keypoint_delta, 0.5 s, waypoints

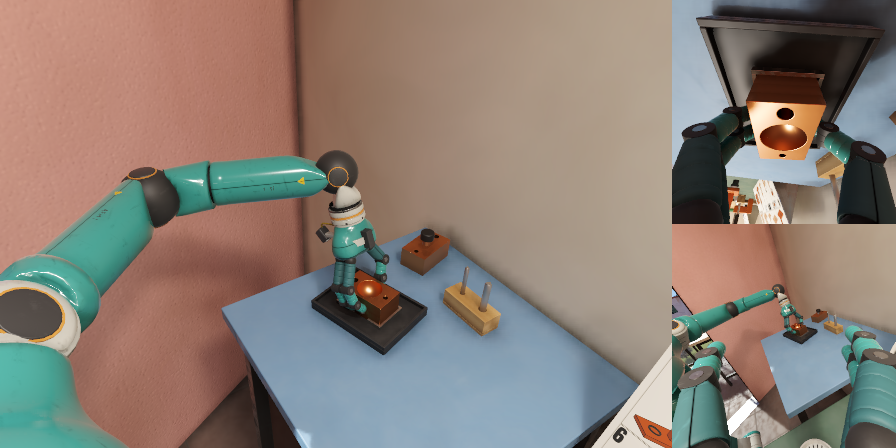R 157 383 180, -24 9 97, 94 26 21, 126, tips 0 -75 146, 12 74 147, -12 74 147. L 61 614 665, 25 94 -24, 67 1 74, 50, tips 0 34 145, 12 -33 146, -12 -33 146. Base. Camera 656, 0 57 82, 100 0 0

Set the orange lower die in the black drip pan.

R500500500500500499500500499 L500501500510500511490500489t500509500i500491500m500491500 B500500500
